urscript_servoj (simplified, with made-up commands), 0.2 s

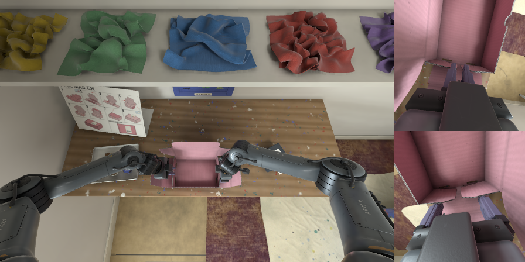R joints 47 31 -95 92 -60 -36 51, 330 -129 61, 0 2 -100, 100 1 0, 86. L joints 38 44 -84 98 -45 -23 33, 331 129 78, 0 -35 -94, -100 0 0, 18. Torso joints 730. Base. Camera 216 0 937, 36 0 -93, 0 -100 0
right: servoj([0.8211, 0.5460, -1.6531, 1.6075, -1.0421, -0.6215, 0.8984])
right: rq_move(23)
left: servoj([0.6578, 0.7654, -1.4615, 1.7066, -0.7839, -0.3974, 0.5797])
left: rq_move(207)
set_torso([0.730])
set_base([0.000, 0.000, 0.0000])

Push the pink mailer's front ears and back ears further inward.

right: servoj([0.8069, 0.4356, -1.6464, 1.5370, -1.0770, -0.6612, 0.9557])
left: servoj([0.6536, 0.7607, -1.4657, 1.6959, -0.7790, -0.3993, 0.5749])
left: rq_move(204)
set_base([0.000, 0.000, -0.0004])
